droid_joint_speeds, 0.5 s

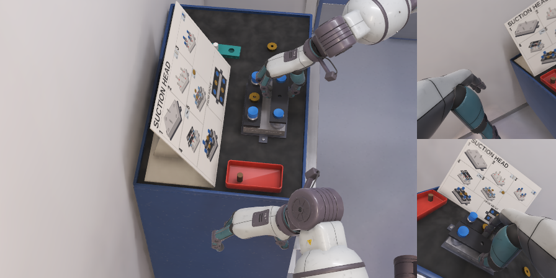R joints 12 101 46 127 82 -75 49, 623 -381 1042, 2 -1 -100, 100 -5 2, 41, tips 21 28 153, 34 88 155, 9 89 154. L joints 146 46 -74 116 80 -97 67, 683 124 1140, 0 0 -100, -100 0 0, 119, tips 22 14 152, 30 -130 154, 6 -130 154. Torso joints 269. Base. Camera 709 729 2489, 6 -54 -84, -100 -8 -2

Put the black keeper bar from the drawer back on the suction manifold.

[-0.02, -0.02, -0.03, 0.02, -0.04, 0.02, 0.02, 0.78, 0.000, 0.000, 0.000, 0.000, 0.000, 0.000, 0.000, 0.000, 0.000, 0.00, 0.00, 0.00, 0.00, 0.00, 0.00, 0.00, 0.00, 0.000, 0.000, 0.000, 0.000, 0.000, 0.000, 0.000, 0.000, 0.000, 0.000, 0.000, 0.000, 0.000]
